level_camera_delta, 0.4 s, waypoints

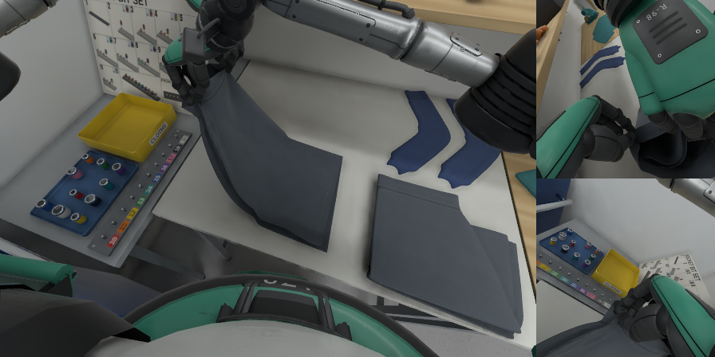R -147 290 354, -9 100 2, -93 -10 36, 0, tips 13 44 123, 23 56 126, 3 59 127, -12 48 120, -28 50 109. L -101 288 467, -10 99 2, -97 -10 20, 0, tips 20 -48 121, 23 -59 126, 4 -49 122, -12 -50 121, -28 -51 110. Base. Head 8 55. Camera 1320, -1 87 50, 100 1 0

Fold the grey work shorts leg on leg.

R514456495501500502500t507532482i495478489m502485492r500498499l500500500 L514457496500500503500t500473484i496524489m500504498r500500500l500500500 B500500500 E499500
